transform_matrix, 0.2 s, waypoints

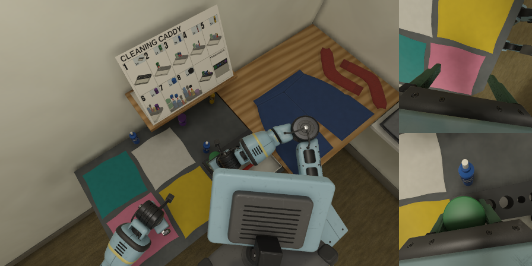R 520 -156 95, 42 -1 -91, 0 -100 1, 63. L 435 201 184, 0 0 -100, -100 0 0, 110. Base. Camera 286 114 1210, 32 -24 -92, -60 -80 0
right matrix: 0.908 0.001 0.420 0.520 0.004 -1.000 -0.005 -0.156 0.420 0.006 -0.908 0.095; gripper: 0.063
left matrix: -0.001 -1.000 0.002 0.435 -1.000 0.001 0.000 0.201 0.000 -0.002 -1.000 0.184; gripper: 0.110
base: 0.000 0.000 0.000

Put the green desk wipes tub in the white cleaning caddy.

right matrix: 0.905 0.010 0.426 0.520 0.014 -1.000 -0.006 -0.156 0.426 0.012 -0.905 0.089; gripper: 0.059
left matrix: -0.001 -1.000 0.002 0.435 -1.000 0.001 0.000 0.201 0.000 -0.002 -1.000 0.183
